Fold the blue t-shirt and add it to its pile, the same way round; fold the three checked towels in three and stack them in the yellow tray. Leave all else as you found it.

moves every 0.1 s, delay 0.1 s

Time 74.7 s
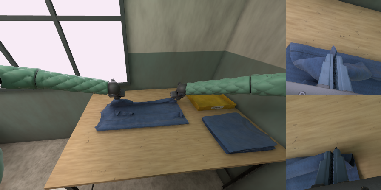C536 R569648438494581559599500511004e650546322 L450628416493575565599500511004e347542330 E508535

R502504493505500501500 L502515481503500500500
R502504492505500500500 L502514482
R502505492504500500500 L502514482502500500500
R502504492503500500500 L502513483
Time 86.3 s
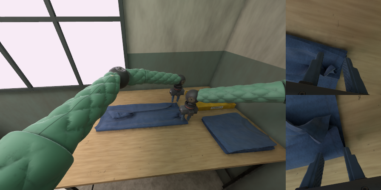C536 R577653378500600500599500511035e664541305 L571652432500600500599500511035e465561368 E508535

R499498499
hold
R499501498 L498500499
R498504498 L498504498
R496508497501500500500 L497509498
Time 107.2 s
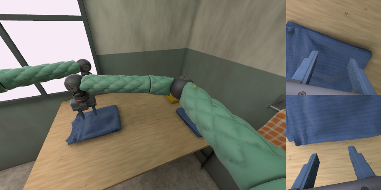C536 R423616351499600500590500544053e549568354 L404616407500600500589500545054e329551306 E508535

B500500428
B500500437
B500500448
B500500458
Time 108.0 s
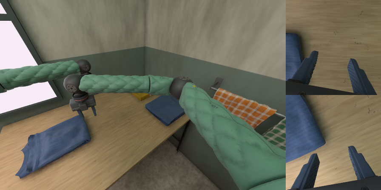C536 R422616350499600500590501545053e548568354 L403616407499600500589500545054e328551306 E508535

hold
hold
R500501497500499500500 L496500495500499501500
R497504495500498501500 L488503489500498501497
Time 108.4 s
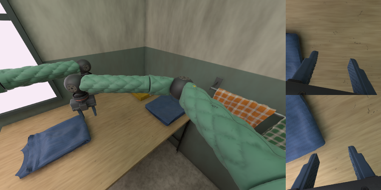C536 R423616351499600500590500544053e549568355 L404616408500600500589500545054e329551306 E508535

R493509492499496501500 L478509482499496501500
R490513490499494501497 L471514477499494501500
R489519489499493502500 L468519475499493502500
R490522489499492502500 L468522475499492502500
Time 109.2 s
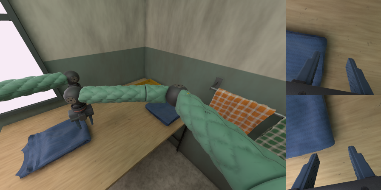C536 R416631345495600496580506559050e545579353 L383631392496600496580506559047e319557288 E508535

R496530495498498503500 L489530490498498503500e501503503
R498528496498499503500 L492527493
R499521497 L497520495499500502500
R499513498500500501500 L499513497
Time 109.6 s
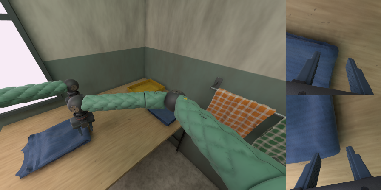C536 R414644343492599493577510563046e544587352 L378644388492600494577510563047e318559286 E508535

R500505498 L500506498
R501500498
hold
hold
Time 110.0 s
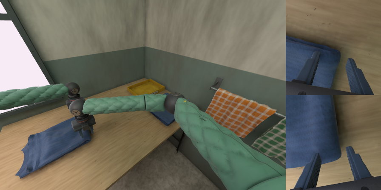C536 R413648342491599493577511563046e544589351 L377648387491599493577511563047e318560287 E508535

hold
hold
R501498500 L502498500
hold
hold
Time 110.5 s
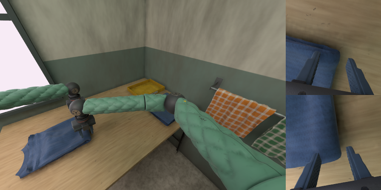C536 R413648342491599493577511563046e544589351 L378648388491599493577511563047e319560287 E508535

hold
R501501499 L501501499
R500505499 L501504498
R500510499 L500509497
R499513498 L500512496
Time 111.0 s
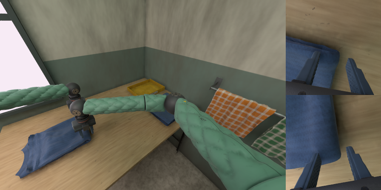C536 R413649343491599493577511563046e544590351 L378649387491599493577511563047e319560287 E508535

R499515498 L501515496
R498515498 L501515495
R499511499 L501510496
R500507499500501500500 L501505498
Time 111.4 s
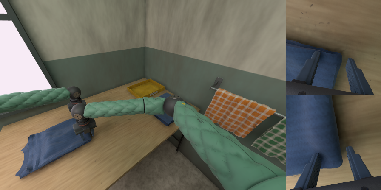C536 R412656342491599493577511563046e543594350 L378656386491599493577511563047e319561288 E508535

L501502498
hold
hold
hold
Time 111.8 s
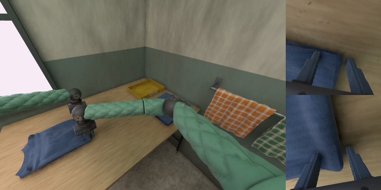C536 R412658342491599493578511562046e543595349 L378658386491599493577511563047e319562288 E508535

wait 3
R500500498 L501499499
R500501498 L501500499
R501501499 L501501499
L500502499
R501500499
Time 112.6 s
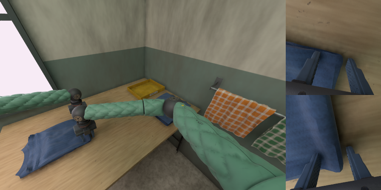C536 R412659342491599493578511562046e543595349 L378659386491599493577511563047e319562288 E508535

R501501499500500500495 L501501499500500500494
hold
R501501499
hold
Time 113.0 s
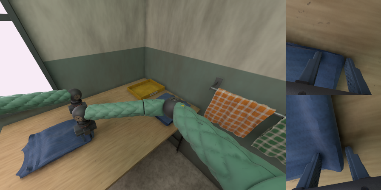C536 R412659342491599493578512562042e543596349 L377659386491599493577512563042e319562289 E508535

R501501499500500500495 L501501499500500500495
hold
R501502500500500500497 L502501499500500500497
hold
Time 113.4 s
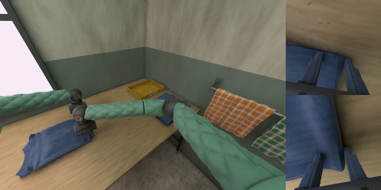C536 R412659342491599492577512562035e543596350 L377659386490599492577512563036e319562289 E508535

R502501500501500499495 L501501499501500499494
hold
R501502499501500499493 L501501499500500499493
hold
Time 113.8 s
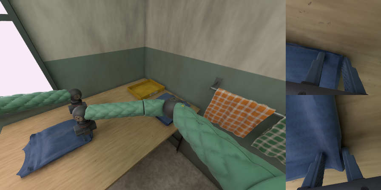C536 R412659342491599492577512562026e543596350 L377659386491599492577512563027e319562289 E508535

R502502500500500500494 L502501500501500500493
R502501500
R502502500501500499493 L502501499501500500494
R502502500501500499500 L501501499
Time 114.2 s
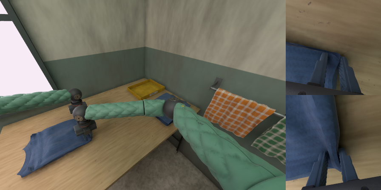C536 R412659343490599492577513562018e543597350 L377659386490599492577512563018e319562289 E508535

R501501499501500499492 L501501499500500499493
hold
R501502499500500500493 L501501499500500500493
R502502499500500500493 L501501499501500500493
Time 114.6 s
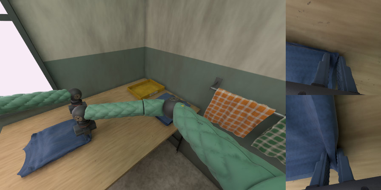C536 R412659342491599493577512562012e543596350 L377659386491599492577512563010e319562289 E508535

R502502499500500500494 L501501499501500500495
R501501499501500499494 L500501499500500500495
R501502499501500499495 L500501499500500500495
hold
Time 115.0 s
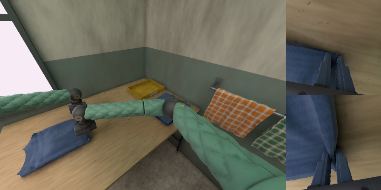C536 R412659343491599493577512563011e543596350 L377659386491599492577512563008e319562289 E508535

hold
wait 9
R501500499 L501499498
R501496499e496498498 L501495498e502496505
R501490498e496492498 L501489499e503489506
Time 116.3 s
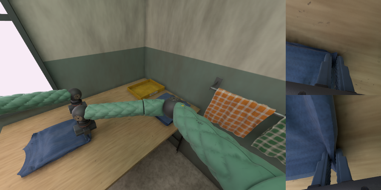C536 R412658343491599493577512563011e543596350 L377659386491599492577512563008e319562289 E508535

R501483498e496485498 L501482499e503483506
R501478498e496481499 L501476499e502480505
R501472499e496479500 L501471498e502480504
R501475499e496482499 L501474499e502482504
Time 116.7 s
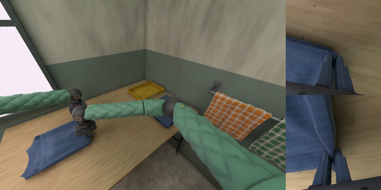C536 R412659342491599493577511563009e543597349 L378659386491599492577512563007e319563288 E508535

R501479499e496483498 L501479499e503482506
R501478499e496481498 L501478499e503480506
R501474499e496479499 L501474499e503478506
R501476499e495480499 L501476499e503479506
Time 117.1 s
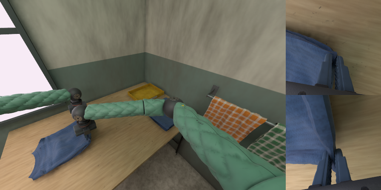C536 R412658342491599493577511563009e543597349 L378658386491599492577512563007e319563288 E508535

R501480499e495483498 L501479499e503482506
R501477499e495481498 L500477499e503480506
R501476499e495480499 L500476499e503478506
R501478498e495482499 L501478499e503480506
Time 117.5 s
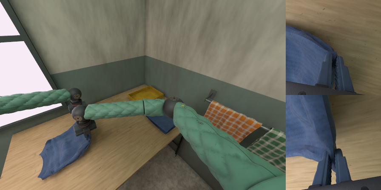C536 R412658342491599493577511563009e543597349 L378658386491599492577512563007e319563287 E508535

R501482498e495485498 L501481498e503484506
R501479499e495483498 L501479498e503482506
R501475499e495480499 L501475499e503479506
R501478498e495482499 L501477499e503481507
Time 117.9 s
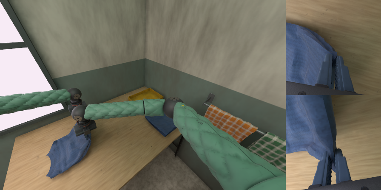C536 R412658342491599493577511563009e544597349 L378658385491599492577512563007e319563287 E508535

R501480499e495484498 L501480499e503483507
R501480499e495483498 L501480499e503482507
R500480499e495482498 L501480499e503480507
R501485498e494486498 L501484498e504483508
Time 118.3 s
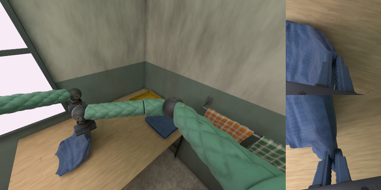C536 R412658342491599493577511563009e544597349 L378658385491599493577512563007e319563287 E508535

R501491498e495493498 L501490499e503490507
R501496499e495499498
hold
hold
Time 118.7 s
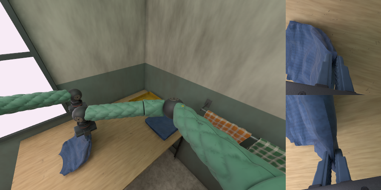C536 R412660342491599493577511563009e543596349 L378660386491599492577512563007e319562288 E508535

hold
L501497498
hold
R501495499 L501495498
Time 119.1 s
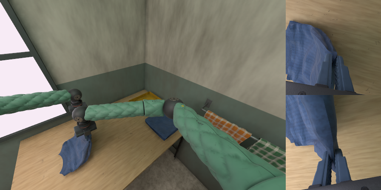C536 R412660342491599493577511563009e544596348 L378660385491599492577512563007e319562288 E508535

R501492499 L501492499
R501486499501500499500 L501486499501500499500
R502479499 L501479499502500498500
R501473498501500498500 L501473498502500498500
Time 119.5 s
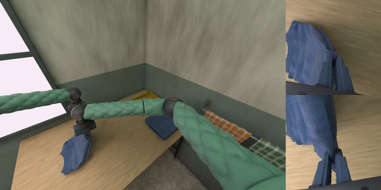C536 R412656342492599494577510563009e543595349 L378656385492599493577510563007e319562287 E508535

R502471499502500497500 L502470498502500498500
R502470499502500497500 L503469500502501497500
R503469500502500498500e492480503 L502469500502500497500
R503470500502500498500 L502470500502500498500
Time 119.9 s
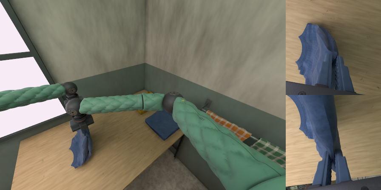C536 R413644342496600496578506563009e542588351 L378644386496600497578505563007e317560282 E508535

R504471500502500497500 L503471500502500498500
R504471500502500497500 L503471500502500498500
R505472500502500497500 L503472501502500497500
R506471501502500497500 L505471501502500497500
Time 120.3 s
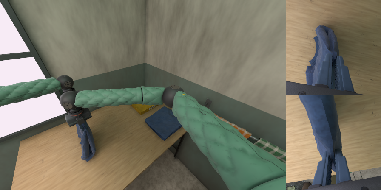C536 R414633343500600499578501563009e541579352 L379633386499600500578501563007e316559278 E508535

R509471501503500497500 L508470501503500497500
R512468502503500497500 L512468502503500497500
R515469503503500497500e500479502 L515468503503500497500
R517470504503500496500e503478502 L518470504503500496500
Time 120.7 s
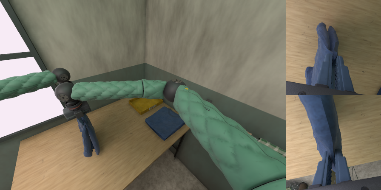C536 R418620344504600503578495563009e542571353 L383620388504600504578495563007e316558277 E508535

R518474504503500496500e502482501 L519473504502500496500
R519478504502500496500e505485502 L519478504502500497500
R519484504502500497500 L519485504503500497500e505498512
R520491504503500497500 L519491504503500496500e504498510
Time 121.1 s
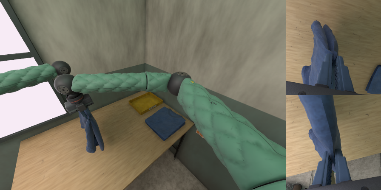C536 R425610347509599507577489563009e546561354 L390611390509599507577489563007e316555280 E508535

R519492504503500497500e509486501 L520491505503500497500
R521497504502500497500e509478500 L522496504502500497500
R521495505502500497500e510476500 L522496505502500497500e507501517
R522496505502500497500e511487500 L522497505502500497500e507500517
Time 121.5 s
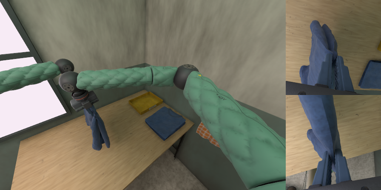C536 R433608349513599511576483562009e552553355 L398608393513599511576483562007e317553283 E508535

R523494506502501497500e512492500 L523494506503500497500e507496518
R524499505502500497500e513499500 L524497505502500498500e507498518
R525497506502500497500e513497500 L524496506502500498500
R526497507502500497500 L526496507503500497500
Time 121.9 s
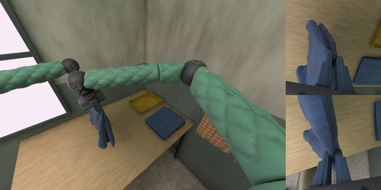C536 R443608352517598514576478562009e559548355 L408608396517598514576479562007e319553288 E508535

R526496507502500498500 L526497507503500497500
R526496506502500498500 L526497507502500497500
R527497507502500497500 L528496507502500497500
R529498507502500497500 L529497507502500497500
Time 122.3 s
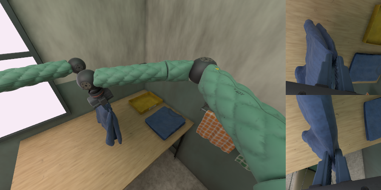C536 R454607356520597516575474561009e567546355 L418607399521596517575473561007e322553295 E508535

R530498508502500497500 L530498507502500498500e513496523
R530498508503500497500e519484497 L530497508503500498500
R531497508503501497500e518470494 L531496509503500497500
R531496508502501497500e519476494 L531497508502500497500
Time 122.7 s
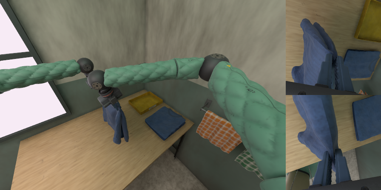C536 R466607360524595520574469560009e577542353 L430607403524595520574469560007e326551303 E508535

R532498508502500497500 L532499508502500497500
R531497509502500498500 L532497509502500497500
R530499508502500498500 L530499508502500498500
R524498506 L524498506502500498500
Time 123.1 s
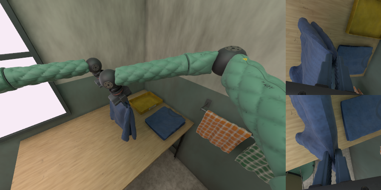C536 R479606365528594522573465558009e587534351 L444607408528594522573465559007e332550312 E508535

R516498503501500499500 L517497503
R508498501 L508497501501500499500
R503498499 L503498499
R501498498500500499500
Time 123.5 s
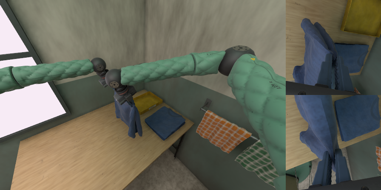C536 R484606366529593523572463558009e592534349 L449606410529593524572463558007e335550316 E508535

hold
hold
L502498499
hold
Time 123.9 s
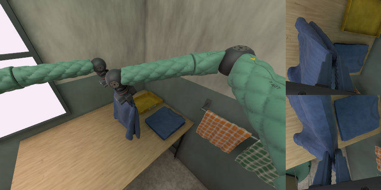C536 R485606367529593523572463558009e593534350 L449607410529593524572463558007e336551317 E508535

R502498498 L502498498
R502498497
hold
hold
